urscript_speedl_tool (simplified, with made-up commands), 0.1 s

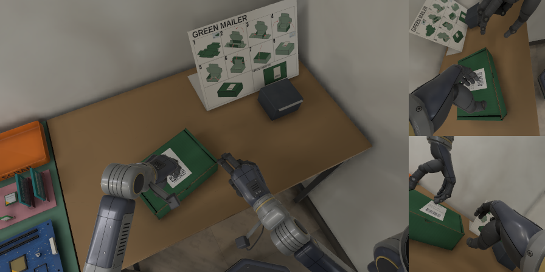R 61 732 278, -37 71 60, -38 -71 60, 60, tips 15 9 124, 24 84 125, 6 84 125, -10 40 66, -22 39 59. L -112 749 248, -7 99 -11, -50 -13 -85, 56, tips 15 -12 124, 21 -82 125, 4 -83 126, -12 -82 122, -28 -84 110. Base. Camera 883, -1 88 47, 100 1 0

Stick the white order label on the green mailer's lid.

right: speedl(in_tool([0.000, -0.002, -0.005, 0.00, 0.00, 0.00]), a=5)
right: rq_move(96)
right: set_thumb([0.000, 0.000, 0.000])
right: set_index([0.000, 0.000, 0.000])
right: set_middle([0.000, 0.000, 0.000])
right: set_ring([0.000, 0.000, 0.000])
right: set_little([0.000, 0.000, 0.000])
left: speedl(in_tool([-0.088, 0.219, -0.057, 0.24, 0.01, -0.14]), a=5)
left: rq_move(107)
left: set_thumb([0.000, 0.000, 0.000])
left: set_index([0.000, 0.000, 0.000])
left: set_middle([0.000, 0.000, 0.000])
left: set_ring([0.000, 0.000, 0.000])
left: set_little([0.000, 0.000, 0.000])
set_base([0.000, 0.000, 0.00])
